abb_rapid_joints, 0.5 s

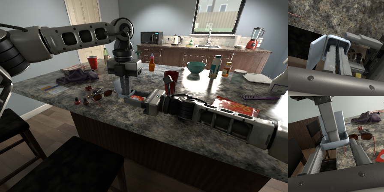R joints 82 4 -94 70 10 24 -108, 477 239 128, 1 100 -1, 100 -1 0, 55. L joints 118 47 -105 87 -71 97 44, 477 258 145, 0 -1 -100, 8 -100 1, 5. Torso joints 368. Camera 124 35 357, 80 34 -49, 39 -92 0
T_ROB_R: MoveAbsJ [81.9,4.1,-94.4,70.2,10.2,23.8,-107.8], vmax, fine, tool0;
T_ROB_R: g_MoveTo 55.4;
T_ROB_L: MoveAbsJ [118.4,46.6,-104.7,87.3,-70.9,97.1,44.1], vmax, fine, tool0;
T_ROB_L: g_MoveTo 4.9;
Set_torso [368.3];

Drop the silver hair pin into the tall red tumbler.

T_ROB_R: MoveAbsJ [81.8,4.1,-94.2,70.1,10.3,24.0,-107.9], vmax, fine, tool0;
T_ROB_R: g_MoveTo 42.0;
T_ROB_L: MoveAbsJ [121.5,41.4,-101.6,78.1,-70.7,100.6,41.3], vmax, fine, tool0;
T_ROB_L: g_MoveTo 0.0;
